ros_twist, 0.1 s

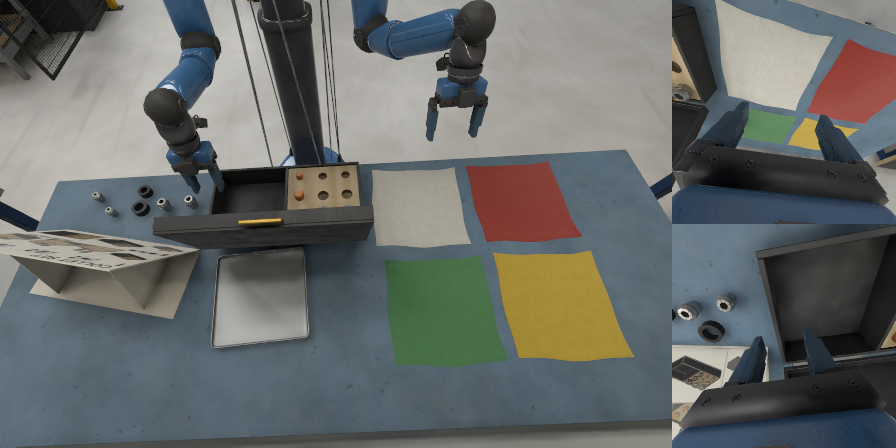R 478 -218 138, 19 1 -98, 0 100 1, 53. L 445 405 224, 34 0 -94, 0 100 0, 94. Base. Camera 958 106 788, -46 0 -89, 8 100 -4

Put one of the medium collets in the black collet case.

right_twist: {linear: {x: -0.081, y: -0.216, z: -0.046}, angular: {x: -0.02, y: 0.10, z: 0.01}}
right_gripper: {position: 0.053}
left_twist: {linear: {x: 0.000, y: 0.000, z: 0.000}, angular: {x: 0.00, y: 0.00, z: 0.00}}
left_gripper: {position: 0.094}
cmd_vel: {linear: {x: 0.000, y: 0.000}, angular: {z: 0.00}}
